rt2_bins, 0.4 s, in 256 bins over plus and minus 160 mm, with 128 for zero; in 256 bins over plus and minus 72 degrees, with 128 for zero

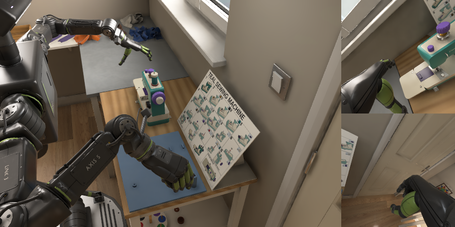R 410 -435 291, 14 -10 -98, 81 -56 17, 23, tips 15 20 124, 15 73 125, 7 44 74, -10 40 66, -22 39 59. L 463 405 189, -1 -1 -100, -100 -1 1, 96, tips 15 31 112, 21 -124 113, 4 -124 113, -13 -125 110, -29 -118 91. Base. Camera 259 -878 930, 22 73 -64, 95 -30 -1

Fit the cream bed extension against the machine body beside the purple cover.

0 128 128 128 128 128 128 193 128 128 128 128 128 128 128 128 128 128 128 128 128 128 128 127 128 131 128 128 128 0 128 128 128 128 128 128 128 128 128 128 128 128 128 128 128 128 128 128
